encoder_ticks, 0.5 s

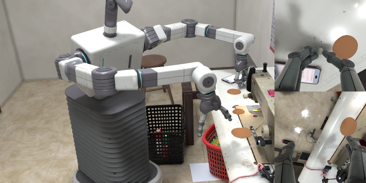R joints 112 10 -96 73 100 -75 -14, 717 46 107, 5 20 -98, 25 95 21, 126, tips 0 -75 145, 12 73 147, -12 74 147. L joints -38 82 50 90 -95 85 -99, 475 608 25, 0 0 -100, -5 -100 0, 8, tips 0 14 145, 12 -11 147, -12 -12 147. Torso joints 136. Camera 1498 -986 901, -70 57 -43, 66 75 -9
3325,2163,958,2873,3187,1190,1893,126,0,-75,145,12,73,147,-12,74,147,1619,2986,2615,3068,969,3018,921,8,0,14,145,12,-11,147,-12,-12,147,136

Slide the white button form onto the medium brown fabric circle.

3325,2163,958,2874,3187,1190,1894,126,0,-75,146,12,74,147,-12,73,147,1630,3002,2596,3170,969,3019,1036,0,0,8,143,12,-7,145,-12,-7,145,136
